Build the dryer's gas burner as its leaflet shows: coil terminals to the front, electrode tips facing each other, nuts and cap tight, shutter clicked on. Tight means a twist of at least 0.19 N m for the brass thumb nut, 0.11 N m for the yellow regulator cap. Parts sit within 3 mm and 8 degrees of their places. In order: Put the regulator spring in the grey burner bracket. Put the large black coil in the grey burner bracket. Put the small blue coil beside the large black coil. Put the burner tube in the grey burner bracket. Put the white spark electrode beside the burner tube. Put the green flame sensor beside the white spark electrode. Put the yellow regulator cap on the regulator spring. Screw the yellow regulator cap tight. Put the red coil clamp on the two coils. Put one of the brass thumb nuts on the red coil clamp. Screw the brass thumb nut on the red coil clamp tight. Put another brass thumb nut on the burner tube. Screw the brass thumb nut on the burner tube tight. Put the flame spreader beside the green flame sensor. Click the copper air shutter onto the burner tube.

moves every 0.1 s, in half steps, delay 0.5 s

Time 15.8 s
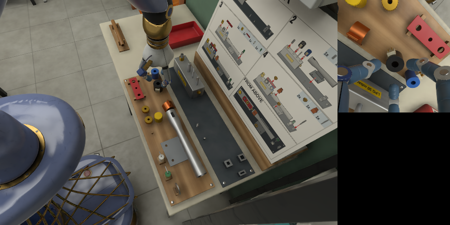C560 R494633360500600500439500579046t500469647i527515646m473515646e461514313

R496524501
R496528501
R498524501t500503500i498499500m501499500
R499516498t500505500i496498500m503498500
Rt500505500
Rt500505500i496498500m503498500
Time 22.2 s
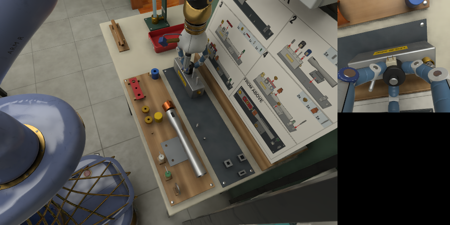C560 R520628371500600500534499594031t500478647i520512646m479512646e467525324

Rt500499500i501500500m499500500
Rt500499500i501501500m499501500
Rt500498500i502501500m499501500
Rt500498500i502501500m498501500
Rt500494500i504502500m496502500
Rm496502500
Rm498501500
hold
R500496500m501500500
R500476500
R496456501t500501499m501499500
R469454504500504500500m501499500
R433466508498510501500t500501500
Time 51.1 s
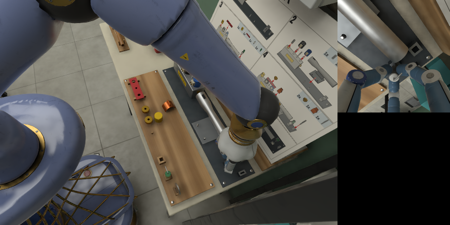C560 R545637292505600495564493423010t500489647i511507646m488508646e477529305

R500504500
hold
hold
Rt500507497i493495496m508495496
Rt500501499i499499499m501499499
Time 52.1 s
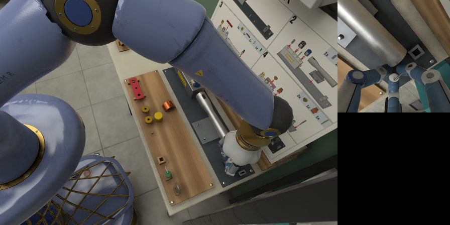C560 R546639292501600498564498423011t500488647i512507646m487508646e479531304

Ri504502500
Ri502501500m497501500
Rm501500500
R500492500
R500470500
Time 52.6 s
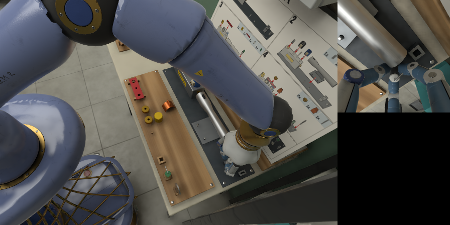C560 R546640292501600498564498423017t500485647i514509646m485509646e479531304

R489452498t500498500i502501500m499500500
R460446493497498499500
R431452486494494499500
R408468482494494499500
R397484479494494499500
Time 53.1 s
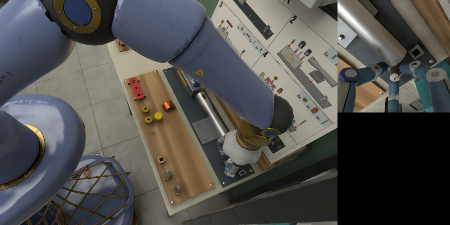C560 R546638292501600498564498423024t500480647i517510646m482511646e479531304

R392494478494494499500
R392498478494494499500
R396502478496494501500
R408508482496494501500
R433516487496496501500
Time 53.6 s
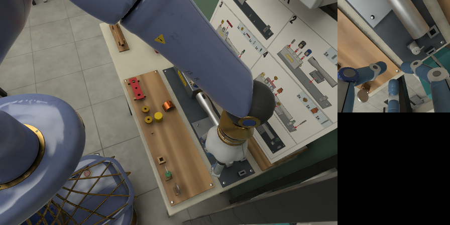C560 R529627288503600494567494426027t500479647i519511646m481511647e464513304

R458518492496498501500
R482512495
hold
hold
R498516501
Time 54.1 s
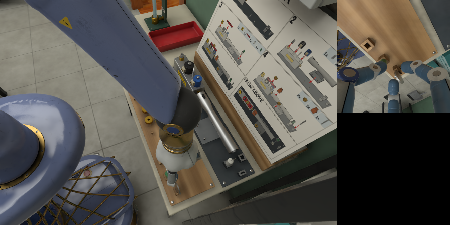C560 R506628284506599491570490429027t500479647i519511646m481511647e453504302

R497534499499500498500
R499540498
R499534498t500503500i498499500m502499500
R500520500t500506500i496498500m504498500
R500508500m504498500
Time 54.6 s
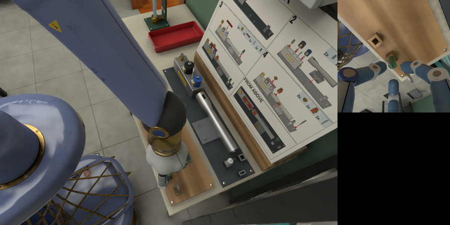C560 R502631283505599490570489430027t500479647i519511646m481511647e452504303

Rt500506500i496498500m504498500
Rt500506500i496498500m504498500
Rt500506500i496498500m504498500
Rt500506500i496497500m505497500
Rt500503498i497498498m503498498
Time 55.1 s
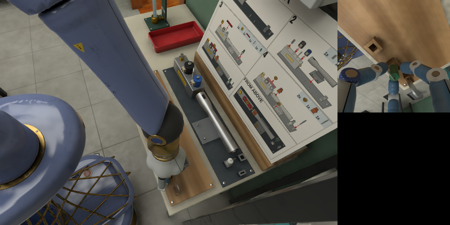C560 R502638282506599489570488430020t500483647i516509646m484509647e457507303

Rt500506496i492495495m508495495
Rt500510493i487492492m513492491
R500496500t500511494i486492492m514492492
R500478500500496500500
R504460499500490500500
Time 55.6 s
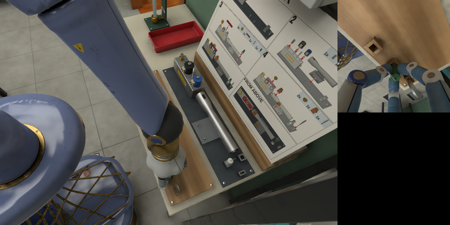C560 R502638282506599489570488430013t500488648i513508647m487508648e457507303

R528448506503466501500
R554450512508440502500
R583462517510424501500
R603474521511420498500
R612486524509422496500
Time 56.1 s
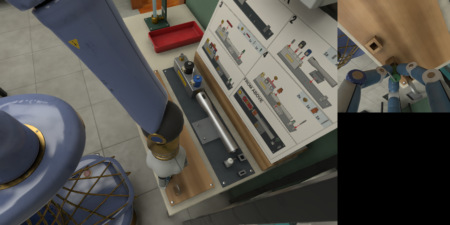C560 R502634282507599490573488432011t500489646i512507646m488507646e454505302

R614494523507424493500
R615500525508424490500
R613504526508424487500
R606512523509422484500
R595522521508424483500
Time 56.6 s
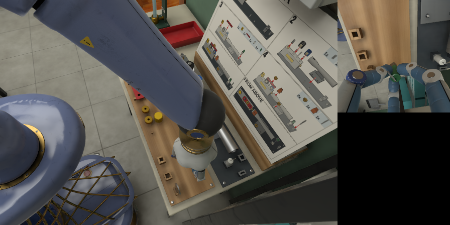C560 R521625287509600500598491481011t500489646i512507646m488507646e456505294

R568532515506438484500
R539536508503454486500
R517530503502476492500
R504520502502492496500
R500512500
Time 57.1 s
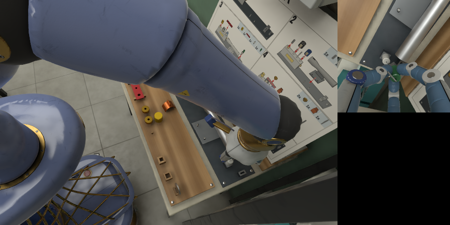C560 R549626293513598514586482547011t500489646i512507646m488507646e472519285

hold
hold
hold
R498502501i486494492m513492492
R497506499502500499500
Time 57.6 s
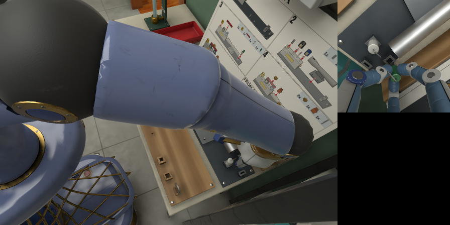C560 R557633295515597520569475568011t500489646i512507646m488507646e479529279

R496508498503498498500
R498508497
R498508497
R499508498
R499506498
R499504498
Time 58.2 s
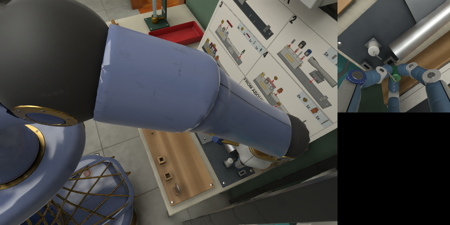C560 R557635295516596521568474568010t500489646i512507646m487507646e479529277

R498502497
R497502495
R498504497498500501500
R500502500495500503500
R502502503489500505500
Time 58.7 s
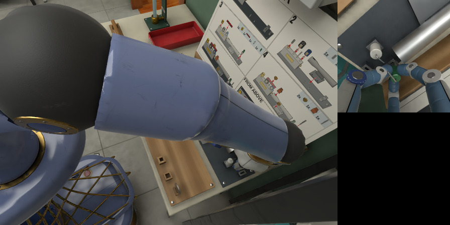C560 R556636294516596522568473568010t500489646i512507646m487507646e479530277

R502504506484500508500
R503504508481500511500i488492493m515493492
R504502509481500511500
R503504508486500507500
R501508504492500503500
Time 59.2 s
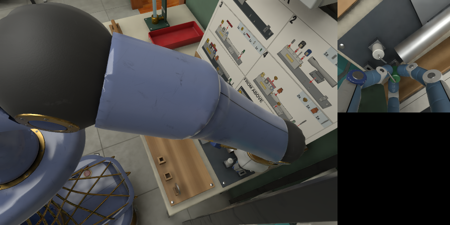C560 R556637294515597520568475569010t500489646i511508645m487507646e479530277

R501510502
R500510500
R500508500
hold
hold
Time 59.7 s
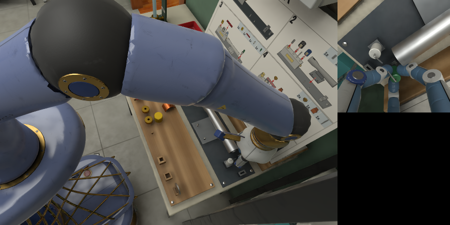C560 R557638295508600506569490571010t500489646i512507646m487507646e482534288

Rt500507497i491494495m511495494
Rt500502499i497498498m504498498
Rt500499500i501500500m499500500
Rt500499500i501501500m499501500
Rt500498500i501501500m499501500
Rt500498500i502501500m498501500
Rt500497500i503501500m497502500
Ri503501500
